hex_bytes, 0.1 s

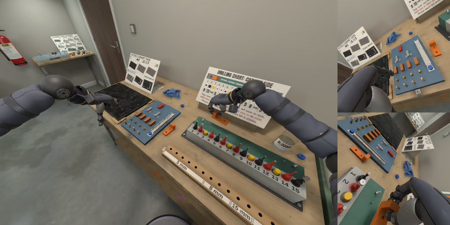R 254 408 461, 15 98 16, -72 0 69, 13, tips 15 31 124, 23 59 125, 6 59 125, -10 42 56, -22 42 51. L -274 365 395, 0 100 0, -42 0 -91, 96, tips 15 12 123, 24 -106 124, 6 -106 125, -10 -40 67, -22 -39 59. Base. Camera 582, 0 66 75, 100 0 0

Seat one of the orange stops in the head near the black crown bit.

85574876680B7F4810FEE800800800800800800800800800800800800800800800800800800800800800013800800800800800800800800800800800800800800800800800800
